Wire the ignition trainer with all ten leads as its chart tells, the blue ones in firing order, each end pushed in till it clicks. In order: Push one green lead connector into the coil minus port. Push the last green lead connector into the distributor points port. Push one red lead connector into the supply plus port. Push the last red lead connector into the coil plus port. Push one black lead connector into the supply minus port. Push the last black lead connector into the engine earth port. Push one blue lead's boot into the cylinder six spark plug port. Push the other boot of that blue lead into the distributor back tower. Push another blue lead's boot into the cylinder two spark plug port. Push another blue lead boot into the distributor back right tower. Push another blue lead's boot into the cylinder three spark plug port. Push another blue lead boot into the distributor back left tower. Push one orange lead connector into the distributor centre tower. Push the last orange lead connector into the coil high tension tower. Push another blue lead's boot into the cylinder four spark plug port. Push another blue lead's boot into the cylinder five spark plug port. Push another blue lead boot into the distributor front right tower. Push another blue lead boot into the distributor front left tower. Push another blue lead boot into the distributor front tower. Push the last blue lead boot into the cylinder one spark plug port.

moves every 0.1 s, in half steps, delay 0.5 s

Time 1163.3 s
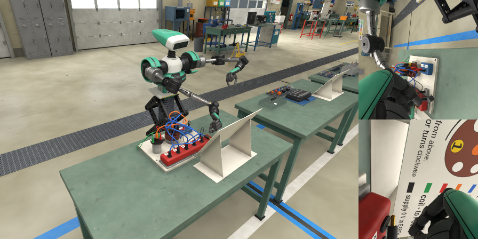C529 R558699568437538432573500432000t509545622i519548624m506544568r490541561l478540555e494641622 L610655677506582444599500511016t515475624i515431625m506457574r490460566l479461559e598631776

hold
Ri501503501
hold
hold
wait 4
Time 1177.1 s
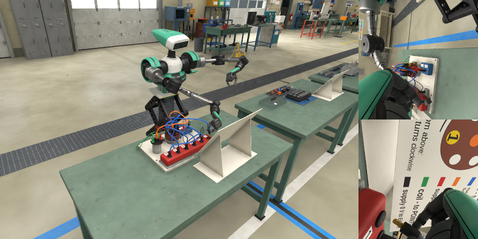C529 R556697567433540437568500427003t516533624i516558625m506545562r490543556l478542551e494642622 L610655677506582444599500511016t515475624i515431625m506457574r490460566l479461559e598631776

hold
hold
hold
hold
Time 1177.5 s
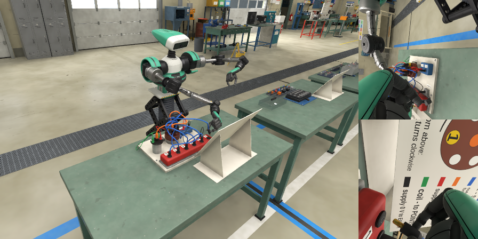C529 R556697567433540437568500427003t516533624i516558625m506545562r490543556l478542551e494642622 L610655677506582444599500511016t515475624i515431625m506457574r490460566l479461559e598631776

hold
hold
hold
hold
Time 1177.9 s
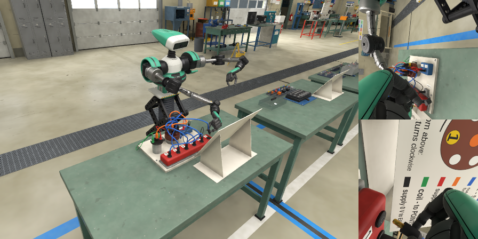C529 R556697567433540437568500427003t516533624i516558625m506545562r490543556l478542551e494642622 L610655677506582444599500511016t515475624i515431625m506457574r490460566l479461559e598631776

hold
hold
hold
hold
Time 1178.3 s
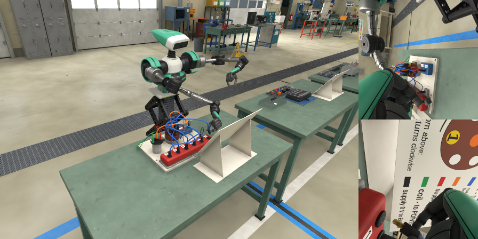C529 R556697567433540437568500427003t516533624i516558625m506545562r490543556l478542551e494642622 L610655677506582444599500511016t515475624i515431625m506457574r490460566l479461559e598631776

hold
hold
hold
hold
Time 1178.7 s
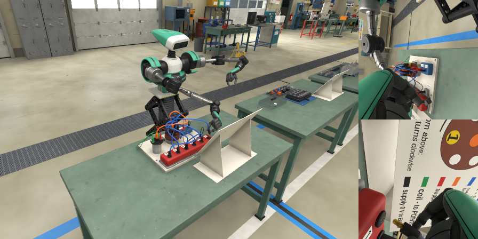C529 R556697567433540437568500427003t515533624i516558625m506545562r490543556l478542551e494642622 L610655677506582444599500511016t515475624i515431625m506457574r490460566l479461559e598631776

hold
hold
hold
hold
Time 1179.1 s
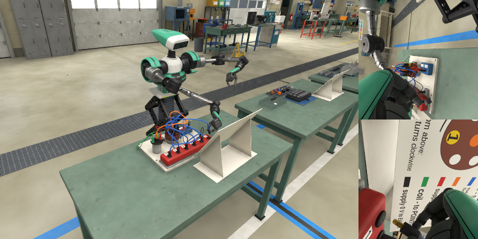C529 R556697567433540437568500427003t515533624i516558625m506545562r490543556l478542551e494642622 L610655677506582444599500511016t515475624i515431625m506457574r490460566l479461559e598631776

hold
hold
hold
hold
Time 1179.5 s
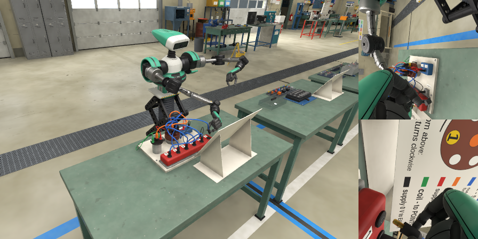C529 R556697567433540437568500427003t515533624i516558625m506545562r490543556l478542551e494642622 L610655677506582444599500511016t515475624i515431625m506457574r490460566l479461559e598631776

hold
hold
hold
hold
